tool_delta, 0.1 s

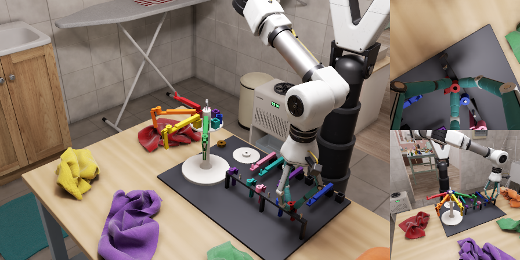R 238 710 766, 0 100 0, -95 0 31, 12, tips 0 -12 199, 11 7 199, -11 6 199. Base. Camera 803, 0 54 84, 100 0 0

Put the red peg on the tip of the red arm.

R490494460500500500488t500502499i495497498m504498499 B500500500
